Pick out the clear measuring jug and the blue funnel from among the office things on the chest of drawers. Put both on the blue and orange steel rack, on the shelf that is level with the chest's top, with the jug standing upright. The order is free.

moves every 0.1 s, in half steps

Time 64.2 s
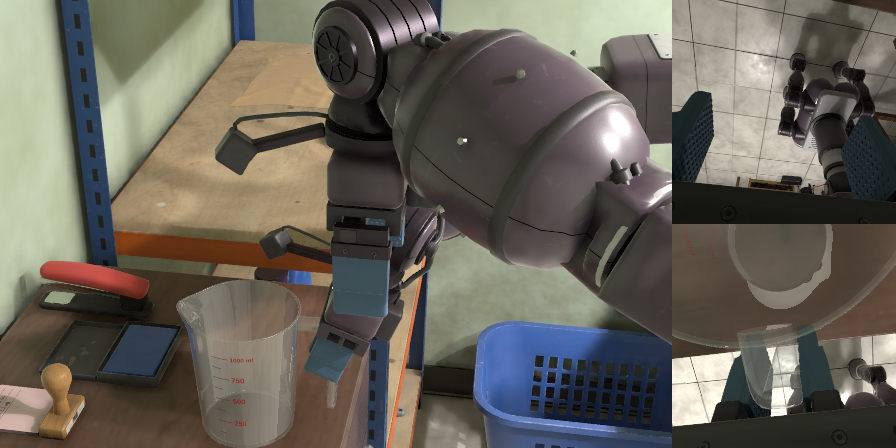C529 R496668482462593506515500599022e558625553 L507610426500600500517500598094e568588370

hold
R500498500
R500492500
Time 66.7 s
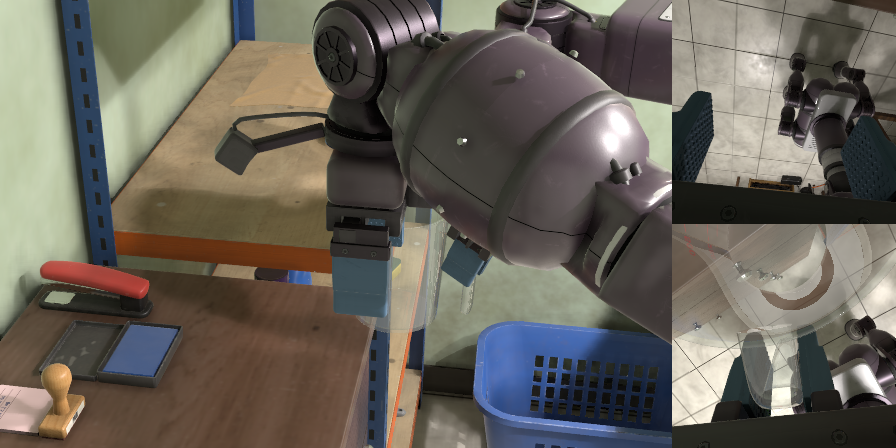C529 R536657512468593519553501585022e566614590 L507610426500600500517500598094e568588370

R578496593502522499500e545456584
R572494599500520500500e556464584
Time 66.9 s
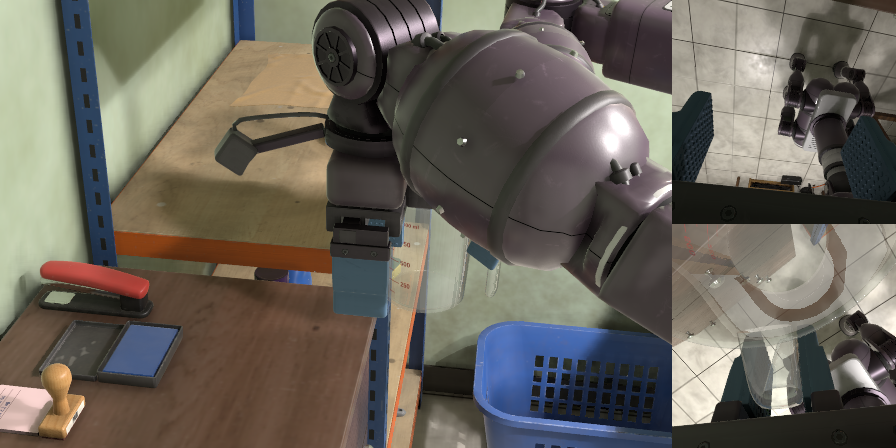C529 R546657523470592523561501579022e571610598 L507610426500600500518500598094e568588370

R564496605502518499500e566480593
R557496609502514499500e577486595
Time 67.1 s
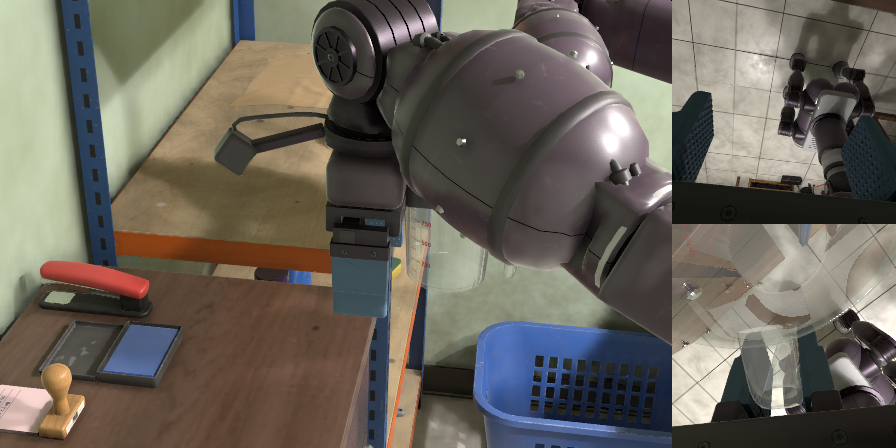C529 R553657534471593525566501575022e577608608 L507610426500600500517500598094e568588370

R547498613502512499500e591484597
R539498613500510500500
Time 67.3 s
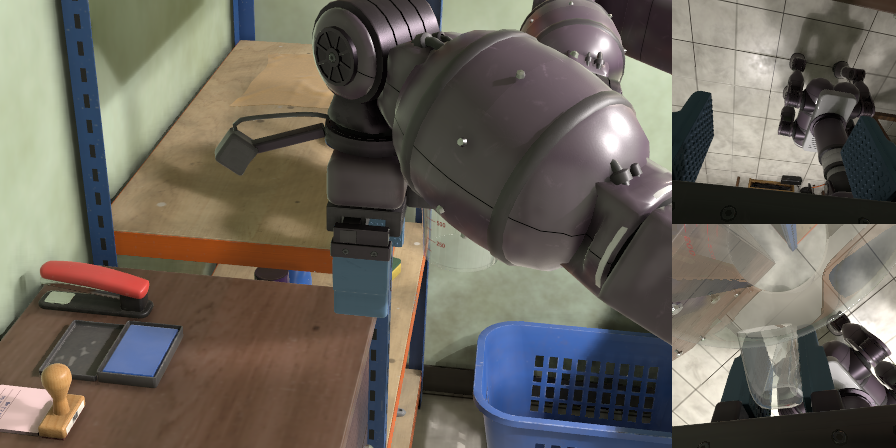C529 R558657545472593526569500572022e586606618 L507610426500600500518500598094e568588369

R530498617
R526498618502504499500
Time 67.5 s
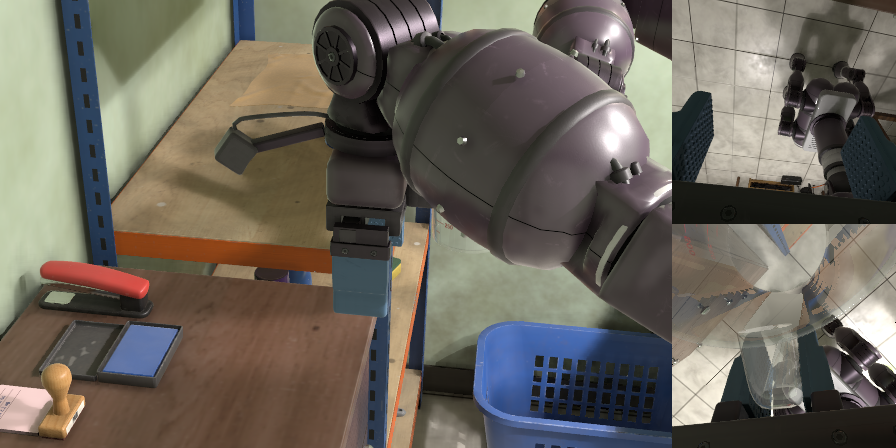C529 R561657557473593526571501570022e598604627 L507610426500600500517500598094e568588370

R518498621
R512498621
